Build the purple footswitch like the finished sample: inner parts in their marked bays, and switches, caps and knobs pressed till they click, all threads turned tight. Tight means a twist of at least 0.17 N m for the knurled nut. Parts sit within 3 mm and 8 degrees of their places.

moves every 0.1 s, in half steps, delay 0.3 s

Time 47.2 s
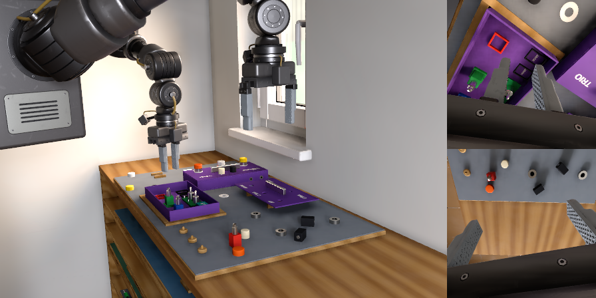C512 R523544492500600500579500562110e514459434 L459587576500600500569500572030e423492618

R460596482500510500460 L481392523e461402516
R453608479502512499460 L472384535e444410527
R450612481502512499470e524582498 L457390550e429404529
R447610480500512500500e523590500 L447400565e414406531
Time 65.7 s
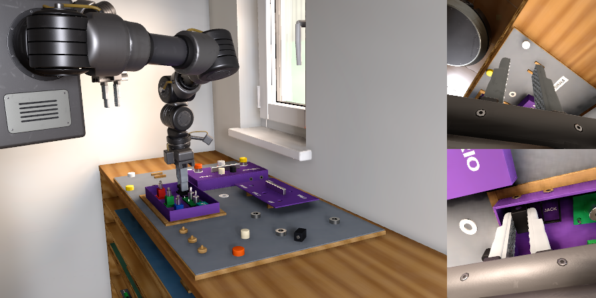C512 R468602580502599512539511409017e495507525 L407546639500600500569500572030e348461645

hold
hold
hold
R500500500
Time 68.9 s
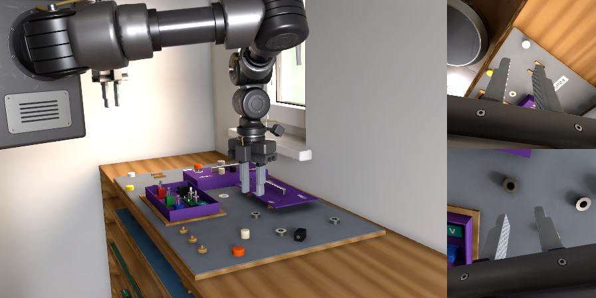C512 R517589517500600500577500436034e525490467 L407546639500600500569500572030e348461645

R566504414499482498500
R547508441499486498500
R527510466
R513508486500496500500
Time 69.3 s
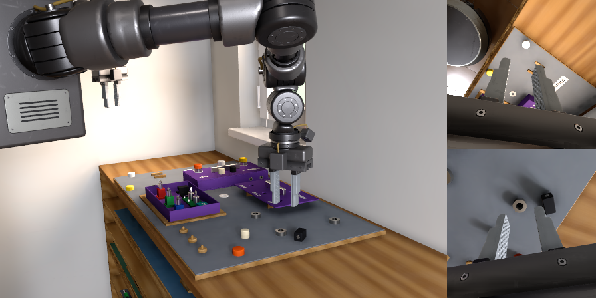C512 R534589496500600501586501448034e525489446 L407546639500600500569500572030e348461645

hold
hold
hold
R500512500
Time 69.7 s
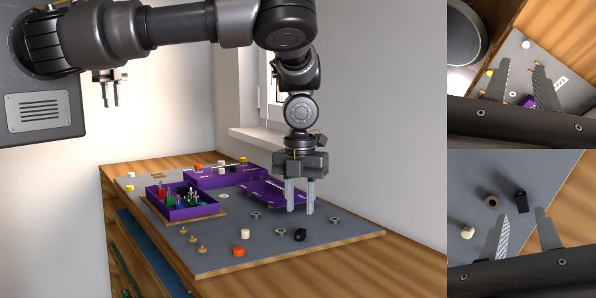C512 R539591490500600501588500453034e524490439 L407546639500600500569500572030e348461645

R500526500
R499540498
R499548498
R499546498498502501500e504538507
R500538500e501540502 Le500502500
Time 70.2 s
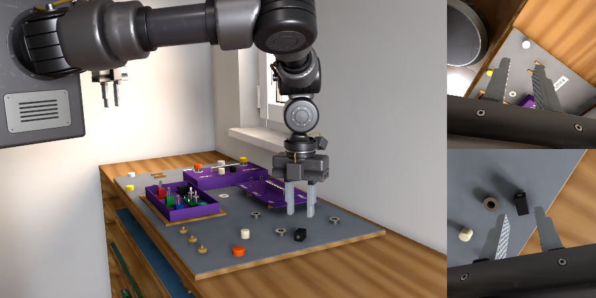C512 R539593489500600500588500453034e524492439 L407546639500600500569500572030e348461645

R500526500e499532498
R499514498e500512500
R502506499e500506500
hold
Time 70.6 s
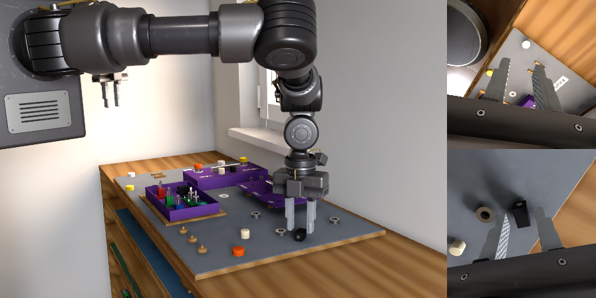C512 R539602489500600500588500453034e525499441 L407546639500600500569500572030e348461645

R500500500
R500498500501500497466
hold
R500500500500500500500
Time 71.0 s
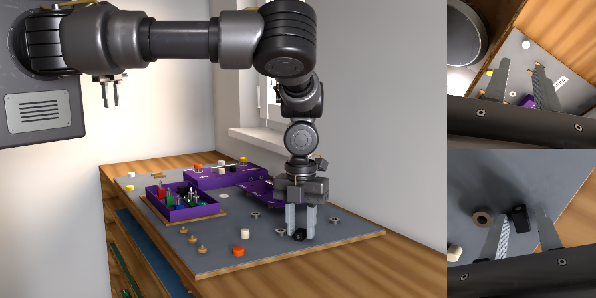C512 R539604489500600500588500453034e525501441 L407546639500600500569500572030e348461645

hold
hold
hold
R500486500
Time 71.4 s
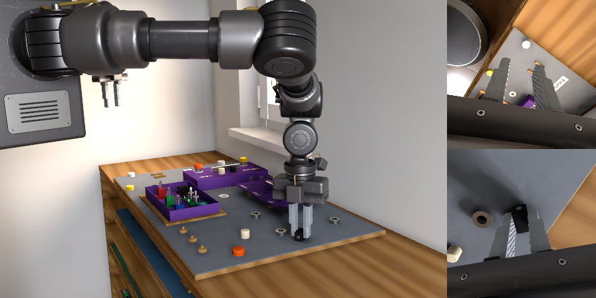C512 R539604489500600500588500453017e525501440 L407546639500600500569500572030e348461645

R497470502
R487444514500506500500
R474430531500512500500
R453440559500518500500
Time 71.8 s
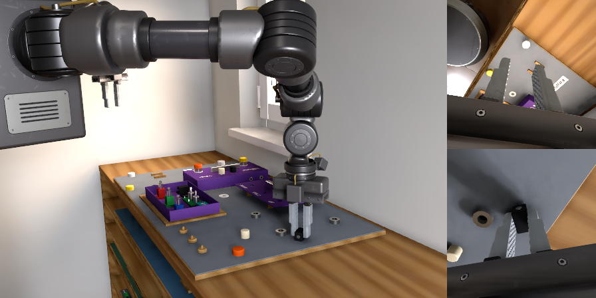C512 R539602489500600500588500453017e525500440 L407546639500600500569500572030e348461645

R432460583498520501500e508478569
R422482598498522501500e508490590
R420494601500522500500e504498599
R419500600500522500500e498506605
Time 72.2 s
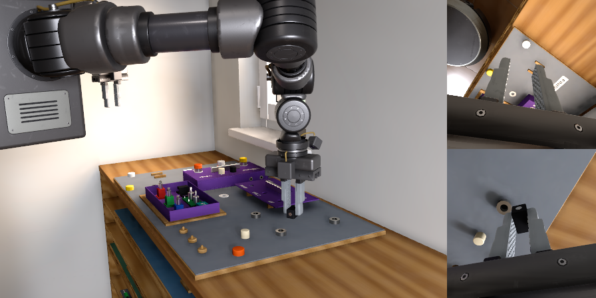C512 R534592495501600500584500446017e525495442 L407546639500600500569500572030e348461645

R419498600501522502500e491506609
R416500599501522502500
R417500601500522500500
R418500602500522500500
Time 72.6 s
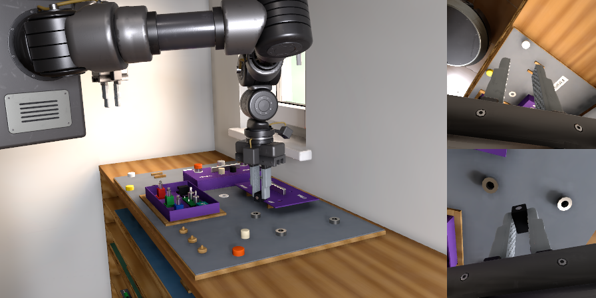C512 R518589516501600499575499434017e526494462 L407546639500600500569500572030e348461645

R419500600500522500500e462498614
R421500599502522499500e450486617
R419498600502522499500e446492610
R419498600501522502500e440504604
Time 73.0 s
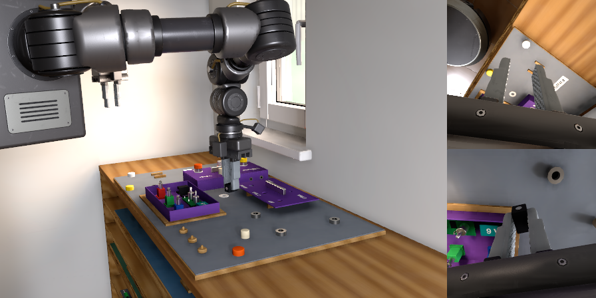C512 R500589536500600499564499423017e521496485 L407546639500600500569500572030e348461645

R420502597501520502500e429500601
R430510587500518500500e432494590
R441524571502516499500e440510572
R465526543502512499500e462518543
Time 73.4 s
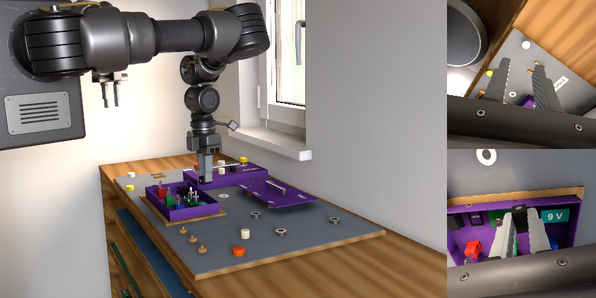C512 R484589557500600499551499414017e510495508 L407546639500600500569500572030e348461645

R486528515e485524518
R501518502
hold
hold
